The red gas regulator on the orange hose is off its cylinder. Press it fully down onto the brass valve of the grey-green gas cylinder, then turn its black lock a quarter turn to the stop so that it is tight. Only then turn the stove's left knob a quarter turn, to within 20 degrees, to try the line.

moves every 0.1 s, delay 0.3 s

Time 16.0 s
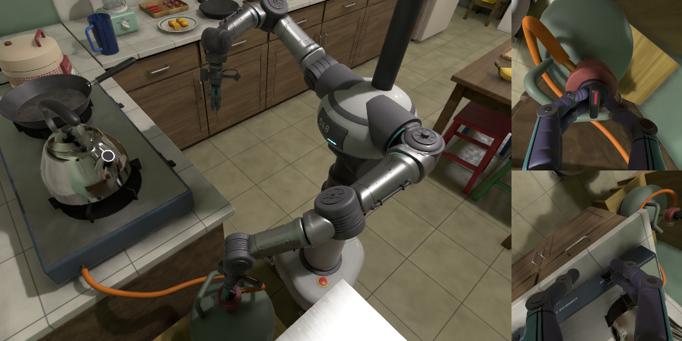C546 R472634445491593465519467407028t500478596i508518597m492518597e513590502 L487692334484598493459487410013t500512596i508488597m492488597e544629348

R492515494486511502500t500507498i500495499m500495499 Lt500494500i500500499
R491515494486511502500t500497501i500503501m500503501 Lt500489494i500513495m500513495
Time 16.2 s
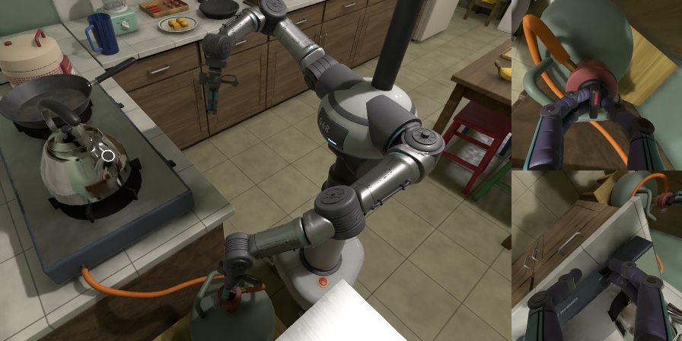C546 R469638444485588454509455411024t500481596i508517596m492517596e513595505 L487691334484598493459487410008t500509596i508489598m492490598e544629348

R491515495486511502500i500503501m500503501 Lt500477482i500525487m500524487
R491515495486511502500 Lt500470468i500533477m500532478
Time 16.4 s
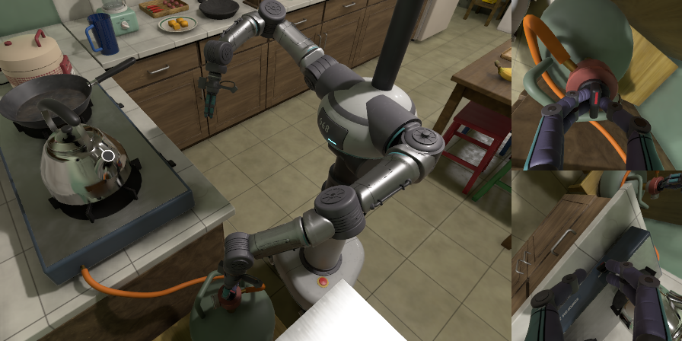C546 R468641442479582447503446416016t500486595i508513596m492513596e513598507 L487691334484598493459487410007t500507597i508489598m492489597e544629348

R491515495486512502500 Li500531478
R492515494486512502500 L500499500499506499500i500530479m500529480
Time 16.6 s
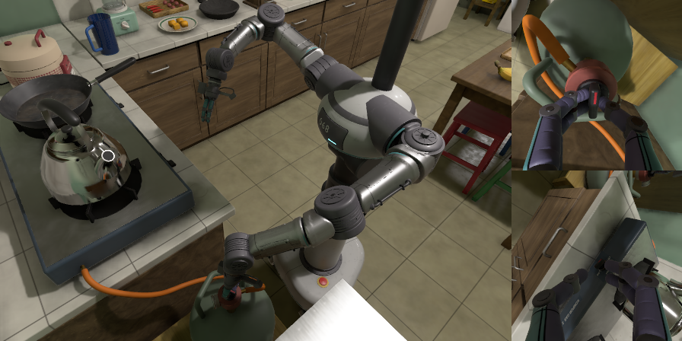C546 R466644441475577442498439421015t500486595i508513596m492513596e512600507 L487691334484598493459487410006t500506597i508489597m492489597e544629348

R492514494486511502500 L500499500498515499500
R492515494485511502500 L500499500496526499500
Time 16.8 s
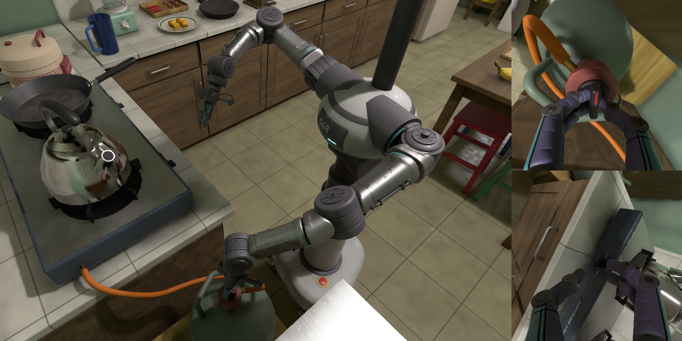C546 R463648440467568435491429430021t500483596i508516597m492516597e512603508 L487692334484598493459487410003t500505596i508491597m492491596e544629348

R492514494485511502500 L500499499494535498500
R491513494486511502500 L500499499493540497500
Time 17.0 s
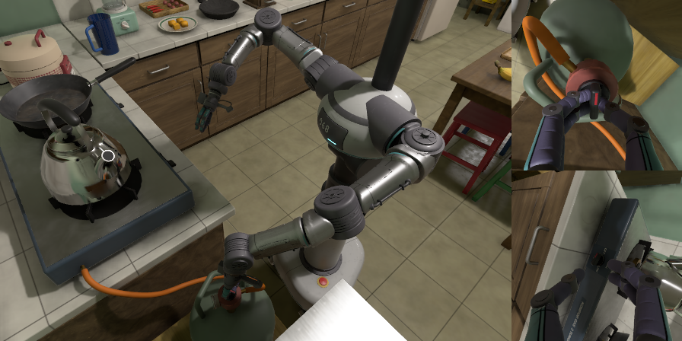C546 R462650439462563432487424437021t500483596i508516597m492516597e511603507 L487692334485599493456487411003t500505595i508491597m492492596e544629348

R490513494486511502500 L501498499493541497500
R490513493485511502500 L501499499493542497500
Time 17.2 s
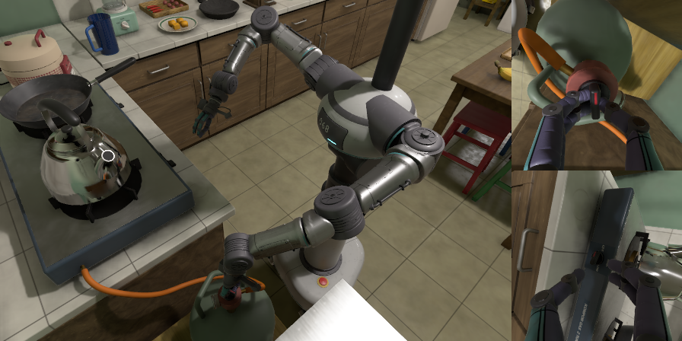C546 R460654437455555429483417447021t500483596i508516597m492516597e508598502 L487692334484599493440485421003t500506595i508491597m492492596e544629348

R491514493485512502500 L501499499493542498500m500527482
R491514493486512503500 L501498499493541498500
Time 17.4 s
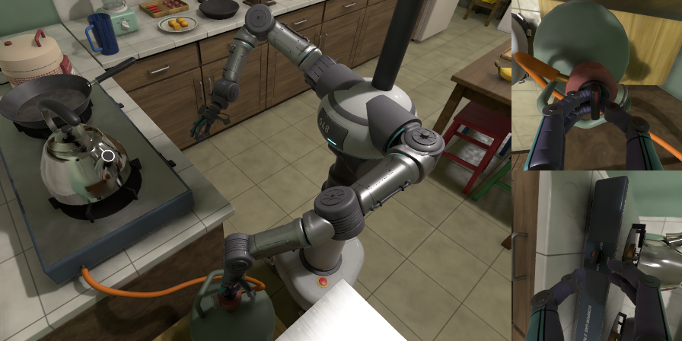C546 R457657436447544428479411460021t500483596i508516597m492516597e503598495 L487692334485599493415483450003t500506595i508491597m492492596e544629348

R491513492486511502500 L501499499493541497500
R492512493487510502500 L501499499493542497500
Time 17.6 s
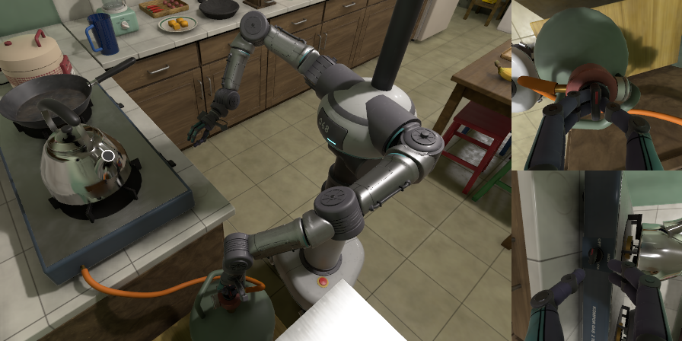C546 R455660434442538428478407470021t500483596i508516597m492516597e501600494 L487692334485599493405484472003t500506595i508491597m492493596e544629348

R493510493488510502500 L501498499493541497500
R494508494491507501500 L501498499494534498500
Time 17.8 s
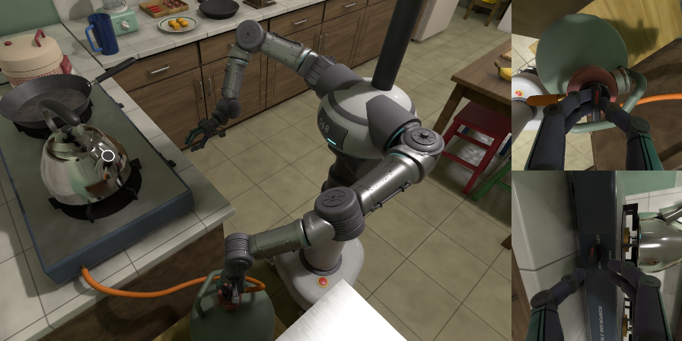C546 R452664432433527431477404485021t500483596i508516597m492516597e497608489 L487692335484599494402485511003t500506596i508492597m492493596e545630348

R496505496495504501500 L501499498496524499500t500469468m500525483
R499502498498502501500 L501498498497513500500i500530478m500524485
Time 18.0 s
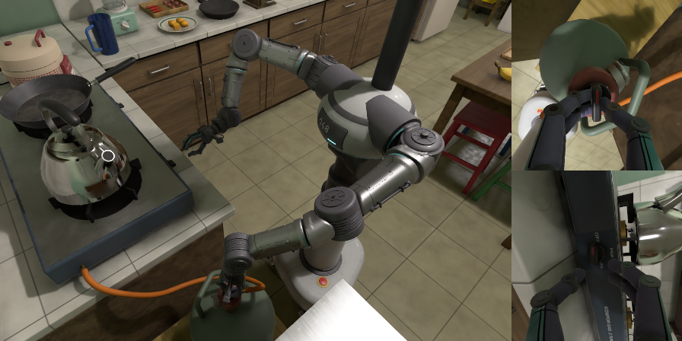C546 R451666431428519434478403496021t500483596i508516597m492516597e495613486 L487692335485599494410489542003t500507596i508492597m492493596e545630348

R500501499499501500500 L501498499499505500500
Li500531477m500522486
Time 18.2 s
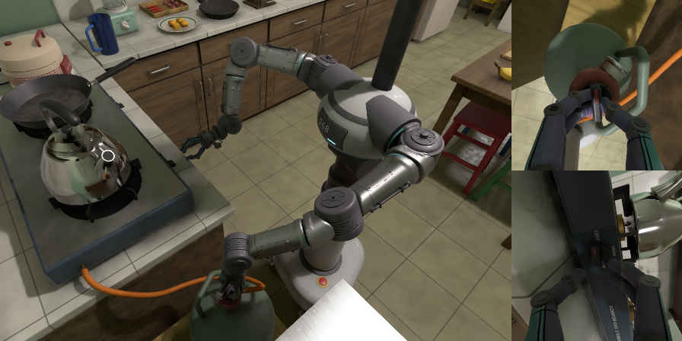C546 R449668430425515436478402503021t500483596i508516597m492516597e494615484 L487692335485599494422492562003t500507596i508491597m492495595e545630348

R501499500
hold
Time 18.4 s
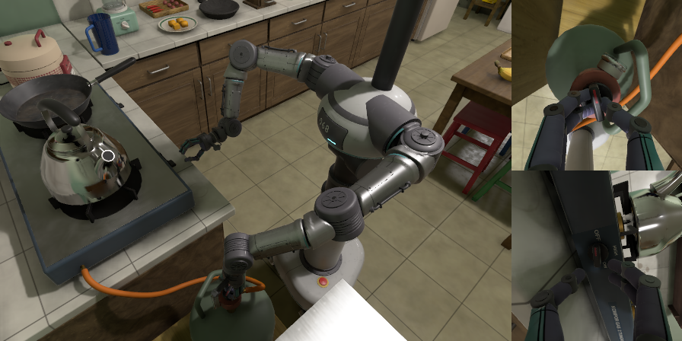C546 R449668429424514437479402504021t500483596i508516597m492516597e494616484 L487692335485599493427493568003t500507596i508491598m492495595e545630348

R499499499i500499500m500499500 Lt500478485i500520489m500513493
R496500496t500505499i500495499m500495499 Lt500498499i500502499m500501499
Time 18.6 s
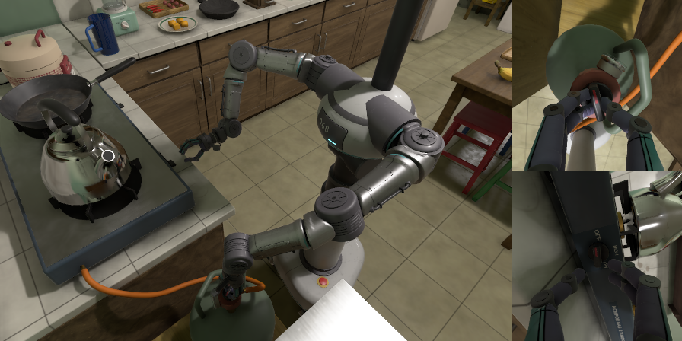C546 R449668429424514437478402505021t500483596i508516597m492516597e494616484 L487692335485599494427493568003t500507596i508491598m492495596e545630348

R492501493t500500501i500499500m500499500 L501497499t500501500i500499500m500499500
R488501490t500504499i500497499m500497499
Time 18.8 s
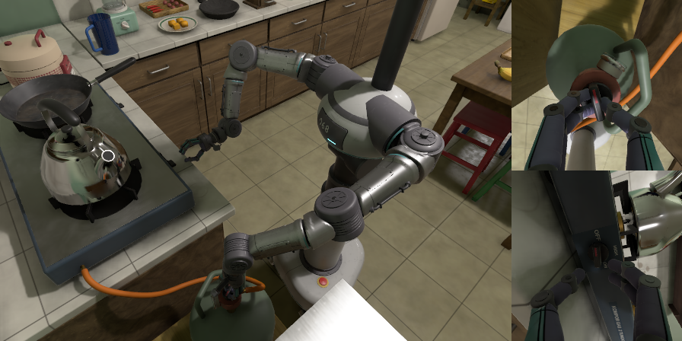C546 R449668429424514437478402505021t500483596i508516597m492516597e494616484 L487692335485599494427493568003t500507596i508491598m492495596e545630348

R487501489t500499500i500501500m500501500 L500495499t500500499i500499500m500499500
R489502490 L500492500m500499500
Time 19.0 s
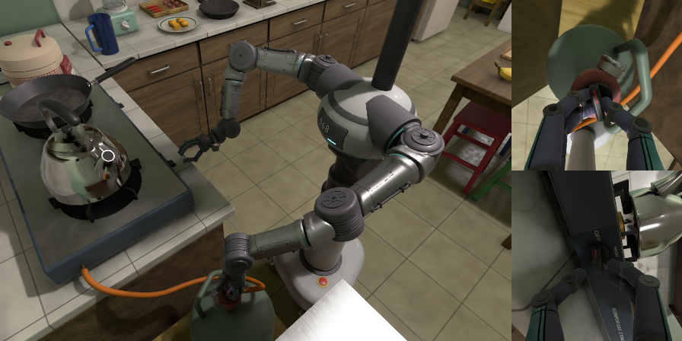C546 R447668428424514437478402505018t500485595i508514596m492514596e494616483 L487692334485599494427493568006t500509596i508490598m492495596e545630348

R493501493t500499501 L501485501t500502499i500496500m500496500
R496500496 L501476501t500507499i500494499m500491500
